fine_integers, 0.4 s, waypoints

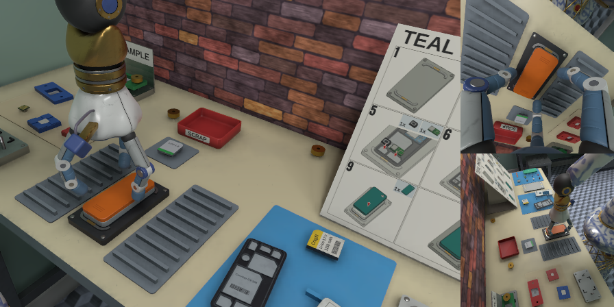R 410 2 51, 0 0 -100, 0 100 0, 75, tips 0 -46 147, 39 22 146, -39 23 147. Base. Camera 127 -359 407, 71 42 -57, 55 -83 7
40954,213,5069,-42,-31394,52,7489,0,-4593,14650,3903,2232,14642,-3947,2254,14654,0,0,0

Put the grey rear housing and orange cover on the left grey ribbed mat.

40947,381,2318,-46,-31390,11,7534,0,-4628,14624,3944,2240,14646,-3962,2250,14646,-12,7,3
